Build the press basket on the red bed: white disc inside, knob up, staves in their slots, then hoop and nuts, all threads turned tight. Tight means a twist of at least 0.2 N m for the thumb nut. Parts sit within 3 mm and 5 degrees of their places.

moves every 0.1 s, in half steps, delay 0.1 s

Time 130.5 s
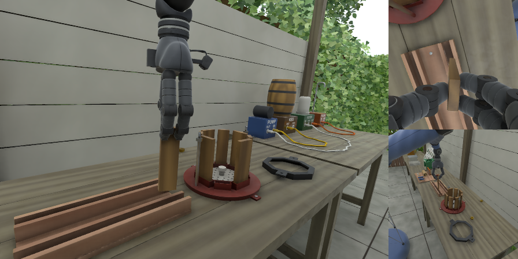C511 R493522360500600499530499405007t500485676i515515678m485514678e592404401

R581498566500528497500
R576498562500528497500
R558498546501522498500
R542498531502514497500e547544508
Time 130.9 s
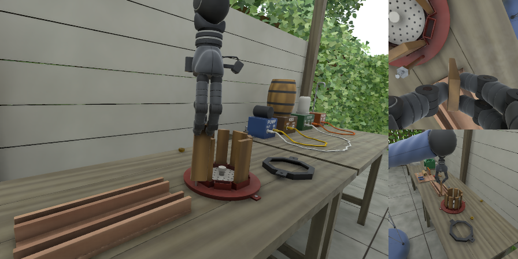C511 R510523374500600497509497400007t500485676i515514678m485514678e614423406

R534498525502512497500e534514498
R532496524501512498500e538502493
R534496525501512498500e540502493
R535502526501512498500e536504492
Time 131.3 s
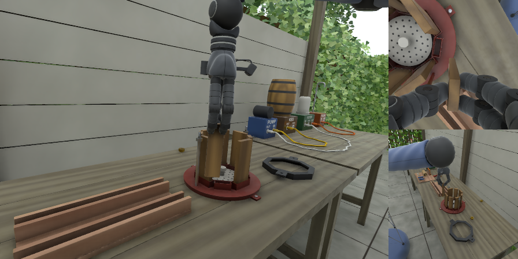C511 R517523380500600497499497400007t500485676i515515678m485514678e623425405

R535506526501512498500e536494489
R529510522501510498500e532478487
R516520509501506498500e512466487
R504524501e499468492
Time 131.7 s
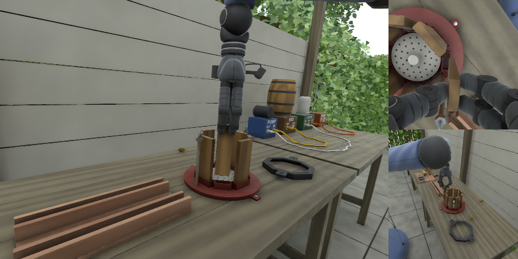C511 R524526386501600497491497400007t500485676i515515678m485514678e628420402

R501512498e498484496
Re506500499
hold
hold
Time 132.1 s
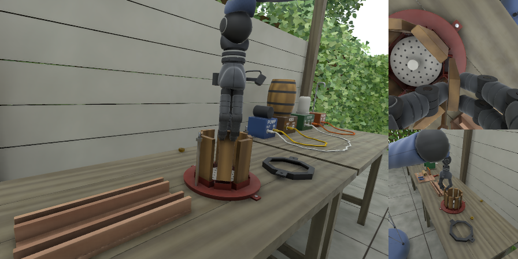C511 R524529386501600497491497400007t500485676i515515678m485514678e628417402

hold
hold
R498496496
hold
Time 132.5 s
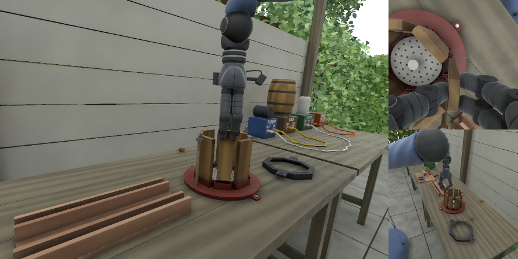C511 R524528386501600497491497400007t500485676i515515678m485514678e627417402

hold
R504500505e508496499
R504506511500500503500e508486493
R504508508e506482492
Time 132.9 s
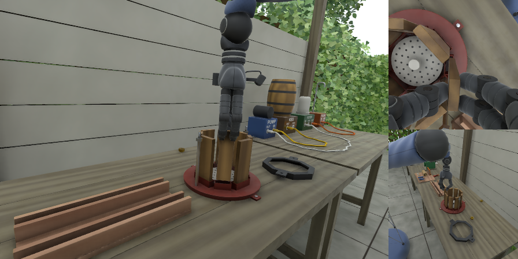C511 R524529388501600497491497400007t500485676i515515678m485514678e628415401

R503510502500498500500e499484494
R502514501500498500500e494484495
R501516498e494484495
R502516497e492486497
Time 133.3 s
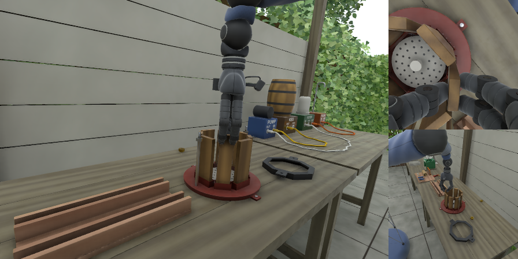C511 R525533389501600497492497400007t500485676i515515678m485514678e626410399

R501514498e492488497
R501506498e497494498
hold
hold
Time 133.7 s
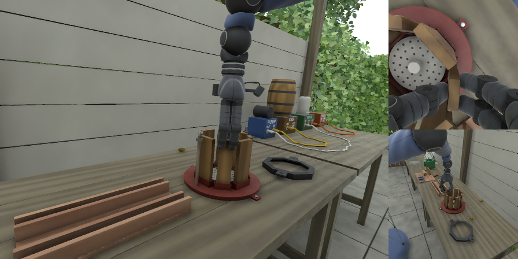C511 R525535389500600497492497400007t500485676i515515678m485514678e625408399

hold
R500498497t500520490i500483493m500483493
R500500497t500507497i500494498m500494498
Rt500499500i500501500m500501500
Rt500498500i500502500m500502500
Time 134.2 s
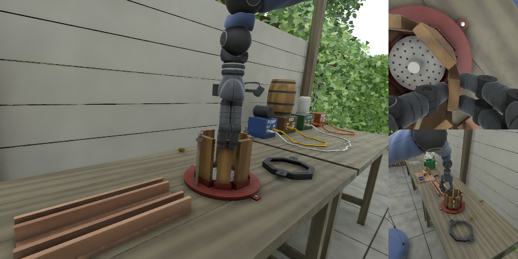C511 R524536389500600497492497400009t500484676i515515678m485515678e625408399

Rt500498500i500503500m500503500
R502494497t500497500i500503500m500503500
R502482497
R504468498i500502500m500502500
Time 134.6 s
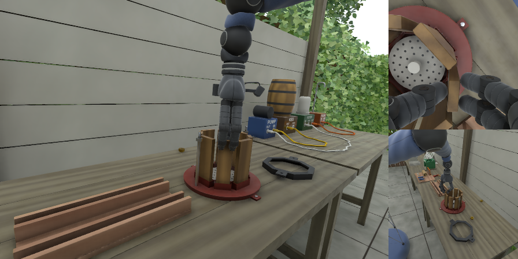C511 R525535389500600497492497400016t500480676i515519678m485519678e625407398

R516454502500498500500t500499500
R531446508502494501500t500496500i500504500m500504500e539462472
R552460517503490502500t500493500i500506500m500507500e551446458
R571478526504486501500m500506500e558454456
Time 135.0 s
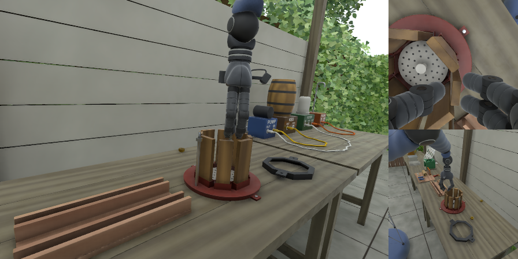C511 R531526391499600498496498400024t500476677i515523678m485523678e634398392

R584490531504484501500e569466454
R592494534504484501500e576468449
R595498534504482501500i500501500e570470447
R596506535504480501500e567472448
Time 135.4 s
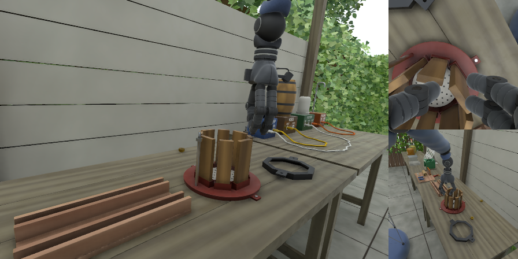C511 R551525399498600501509501400031t500473676i515526678m485526678e650390380

R595512536506482502500
R594518535507482500500
R593526532507482500500
R592532534507480500500
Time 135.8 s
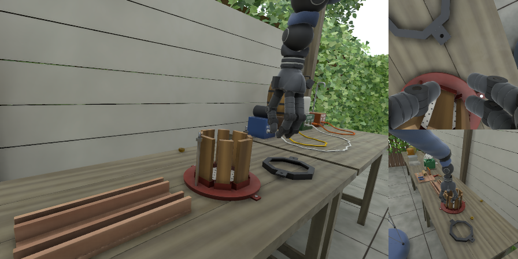C511 R572530408496600505524505403031t500473676i515526678m485526678e663386369

R590538533506480499500
R586542532506482499500
R583548530507482500500
R583550530507482500500
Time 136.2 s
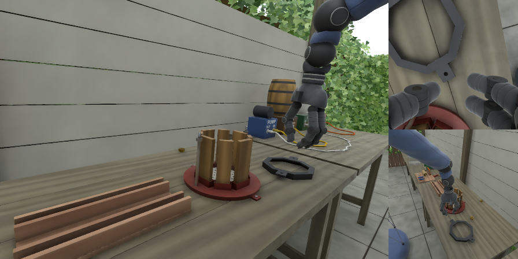C511 R591540415495600508538509408031t500473676i515526678m485526678e670386363

R577554528507482500500
R569564524507482500500
R550562517506484499500
R521552506504490498500
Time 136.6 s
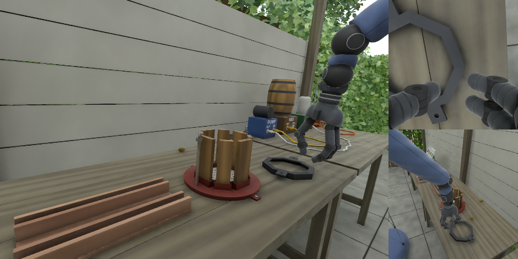C511 R606554421493599511550513414031t500473676i515526678m485526678e674390364

R503534500
R497512498
hold
hold
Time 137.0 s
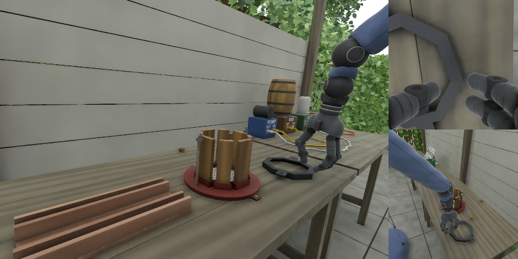C511 R607559421494599512552513415031t500473676i515526678m485526678e673392366

hold
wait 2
R498498499
R498498499
R500498500
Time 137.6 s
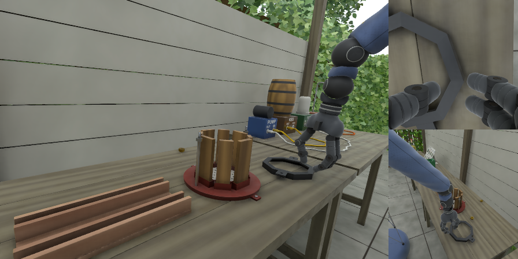C511 R606559422494599512552513415031t500473676i515526678m485526678e673393366

hold
hold
R498512499502498501500i500499500m500499500
R500528500t500504499i500496499m500496499
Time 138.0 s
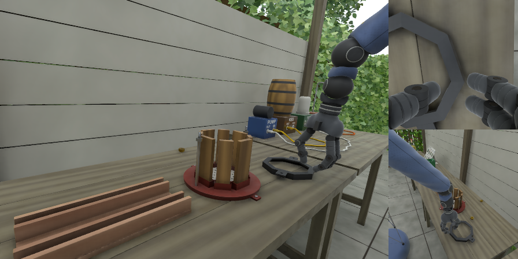C511 R607560422493599512552514416031t500473676i515526678m485526678e673393367

R500532500t500502500i500498500m500498500
R500530500t500505499i500496499m500495499
R500526497t500502500i500497500m500497500
R500520497500500500500t500504500i500495500m500495500
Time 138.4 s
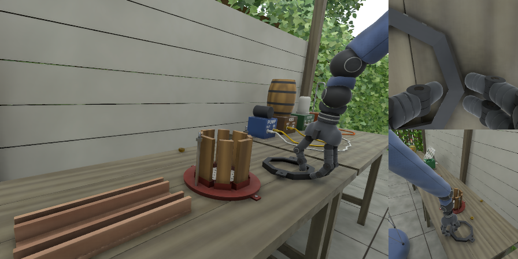C511 R607567422493599512552514416023t500477676i515522678m485522678e672398371

R500512497t500503501m500496501
Rt500503501i500496501m500496501
Rt500504500i500496500m500496500
Rt500499500i500496500m500495500
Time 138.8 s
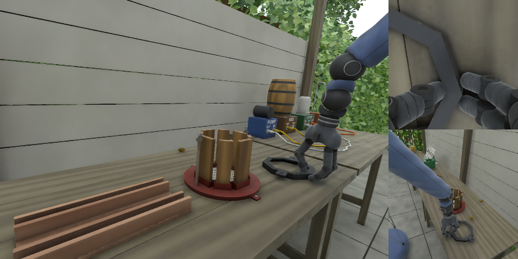C511 R607568422493599512552513416014t500480677i515517678m485516678e671398372

Ri500496500m500499500
Rt500510496i500495498m500495498
Rt500522491i500489495m500488495
Rt500530486i500482492m500481492
Rm500481492
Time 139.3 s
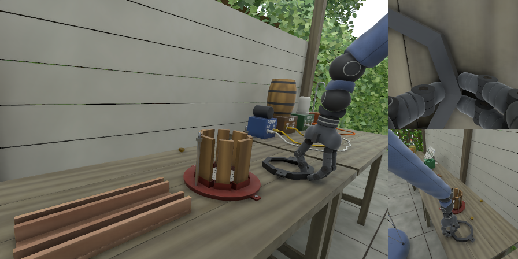C511 R607569422493599511552513416010t500482676i515514677m485514677e671399372

R498498499i500481492
R498486499503500502500
R500470497508500503500
R501456496509500504500e523484470
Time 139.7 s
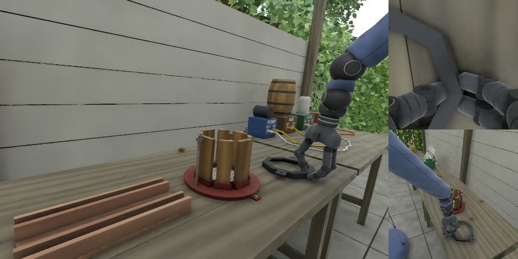C511 R607566422492599513552515416009t500483676i515514677m485514677e673397370

R501448496508500506500e528482463
R502452497508500506500
R500466497
R498482499503500502500
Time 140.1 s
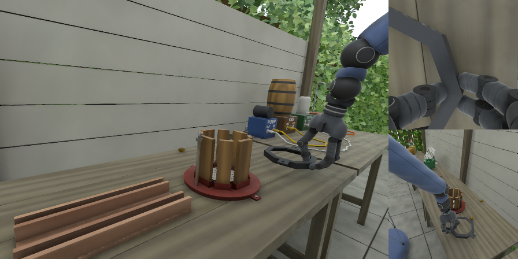C511 R607557422489598518552521417009t500483676i515514677m485514677e677392362

hold
hold
hold
R498472496
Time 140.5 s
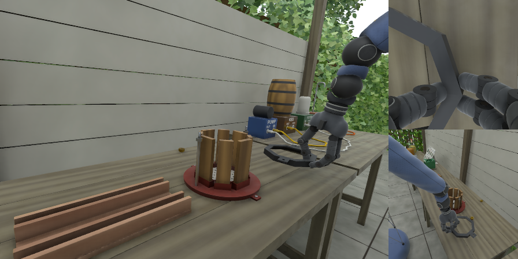C511 R607557422489598518552521417009t500483676i515514677m485514677e677392362

R496446495502502501500
R492422491502504501500
R485406486500506500500
R474402478500506500500e497458460
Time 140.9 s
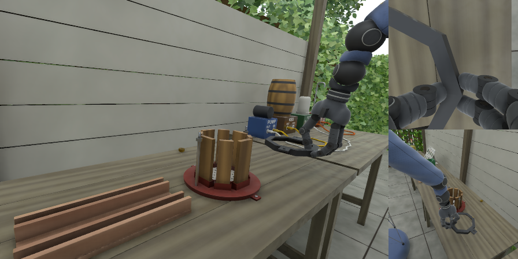C511 R605542420489598519549522416009t500483676i515514677m485514677e678382353

R463408470500506500500e495464466
R452418461499506502500
R442428454497508500500e503494490
R436440449498506499500e529540512
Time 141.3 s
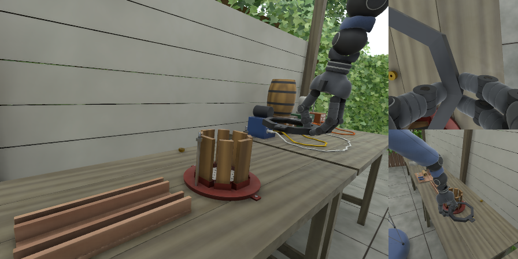C511 R595524412491598518545520413009t500483676i515514677m485514677e677375346

R428448446499506502500e543578532
R424456448499506502500e521570546
R417462450500506500500e480534553
R409470452498506499500
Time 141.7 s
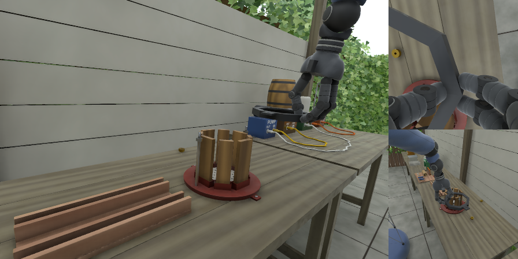C511 R579514401492598518540520411009t500483676i515514677m485514677e680386354

R405476456497506500500
R403486462499506502500
R404492468500506500500
R405498474500506500500
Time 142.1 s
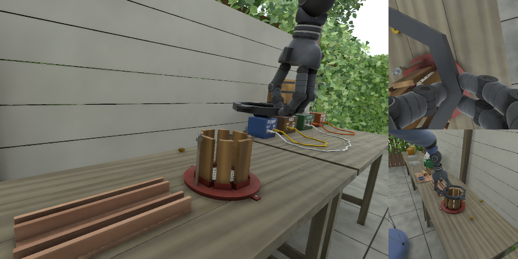C511 R557511392494598517536518408009t500483676i515514677m485514677e664386369

R407504480499506502500
R413510482499506502500
R423514482499506502500
R436520485e430516540
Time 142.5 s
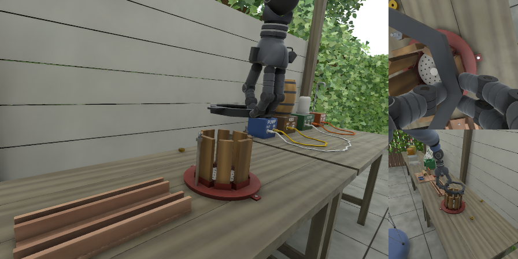C511 R538514389495599515531516406009t500483676i515514677m485514677e644391383

R460536490502504501500e442504527
R482546491502504501500e462516524
R495536494e486524519
R502518497
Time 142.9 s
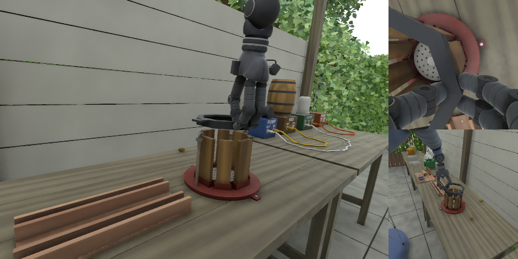C511 R532523388496599515529516406009t500483676i515514677m485514677e634393388

R502508497
R501506496
R500506497
R501504498
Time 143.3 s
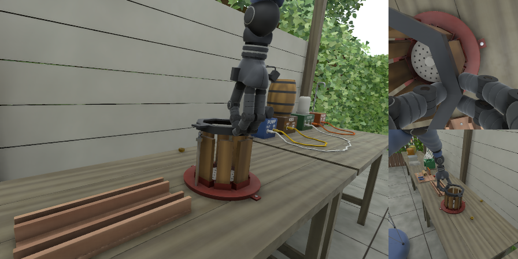C511 R532526388495599515529516406009t500483676i515514677m485514677e633394390

R501500498
hold
hold
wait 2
R504496495
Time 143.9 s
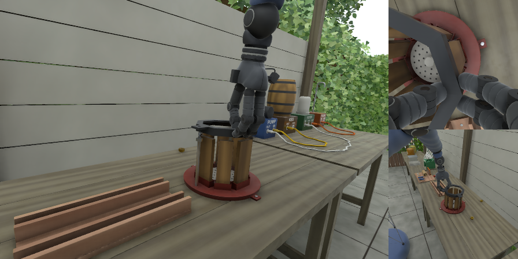C511 R532526388495599515529516406009t500483676i515514677m485514677e633395390

R504494495
hold
hold
hold
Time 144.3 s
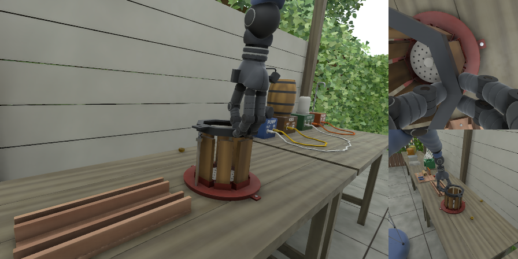C511 R532526387495599515529516406009t500483676i515514677m485514677e633395390

R502502497
R502510497504500501500
R501510496
R500508497
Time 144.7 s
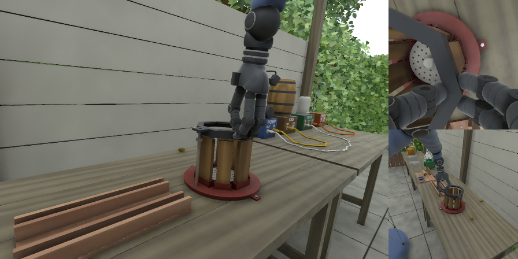C511 R533528387495598517529517406009t500483676i515514677m485514677e632396391

R501508498502500501500
R502510497
R501510496
R500508497
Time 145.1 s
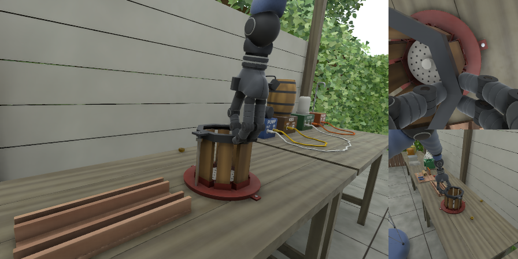C511 R533531387495598516529517406009t500483676i515514677m485514677e632398392

R501508498
R502508497
hold
hold
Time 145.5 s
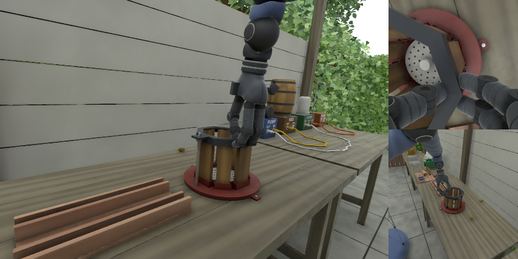C511 R533533387495598517529517406009t500483676i515514677m485514677e631399393

hold
R500500497500500500500t500520490i500486494m500485494
Rt500507497i500495498m500495498
Rt500499500i500501500m500501500
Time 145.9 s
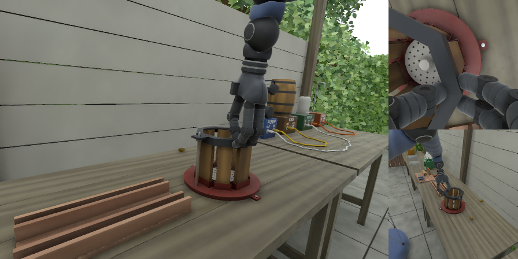C511 R532533387495599516529517406011t500481676i515514677m485514677e631400393

Rt500498500i500502500m500502500
Rt500498500i500503500m500503500
Rt500497500i500504500m500504500
Rt500495500i500507501m500507501
Rt500496500
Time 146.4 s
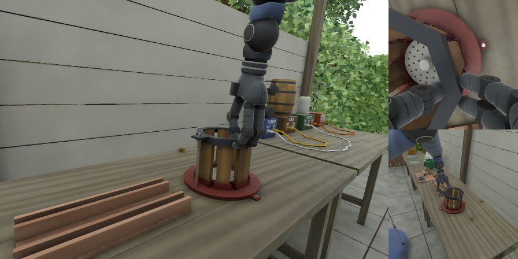C511 R532534387495598516529517406018t500478676i515518677m485518677e631400393

hold
R501496498
Rm500501500
hold
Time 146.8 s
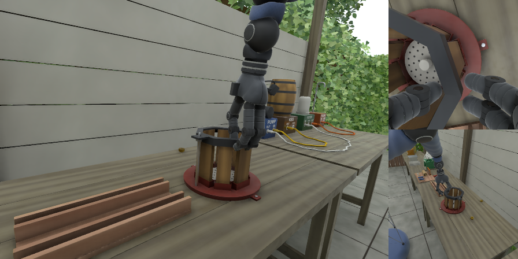C511 R533534387495598517529517406026t500474676i515523678m485523678e631400393

hold
hold
R501494496
R501484496
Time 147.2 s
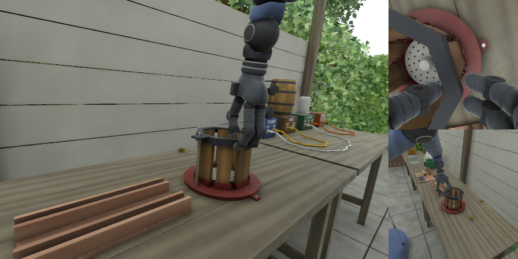C511 R533534387495598517529517406026t500474676i515523678m485524678e631399393

R501470498
R509452504500498500500
R519442512498492499500t500495500i500506500m500505500
R540444527498484496500
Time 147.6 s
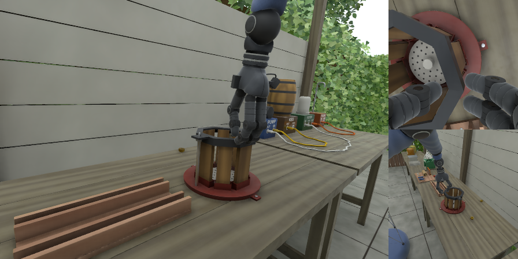C511 R534526388495599516531517406027t500474676i515523678m485524678e637394388

R559454544499476494500e566464449
R569460554499472494500e569464444
R572464557498470493500
R572472561498468493500
